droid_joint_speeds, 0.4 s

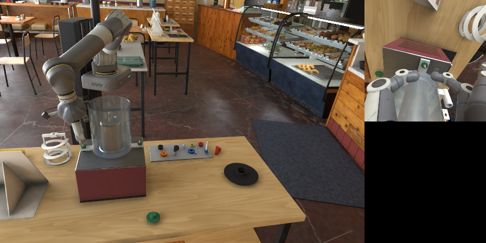R joints 44 53 -53 80 22 91 104, 252 -591 218, 12 11 -99, -59 81 2, 24, tips 0 -25 158, 30 125 157, 0 22 161, -30 124 157. Torso joints 773. Base. Camera 800 -1384 787, -16 87 -47, 97 21 6

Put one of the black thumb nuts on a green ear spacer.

[0.03, -0.02, 0.00, -0.03, -0.04, 0.04, -0.02, 0.84, 0.000, 0.000, 0.000, 0.000, 0.000, 0.000, 0.000, 0.000, 0.000, 0.000, 0.000, 0.000, 0.000, 0.000, 0.000, 0.000]
